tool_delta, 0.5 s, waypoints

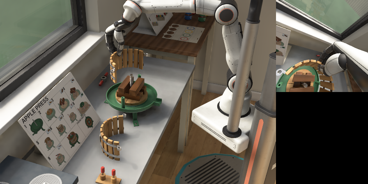R -109 834 1614, 8 100 -6, -73 10 68, 4, tips 23 55 175, 33 81 177, 9 80 176, -14 61 80, -31 59 72. Base. Camera 1148, 0 56 83, 100 0 0

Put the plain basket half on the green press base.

R534517585501498457496t502525490i498488496m499489495r500500500l501500500 B500500500
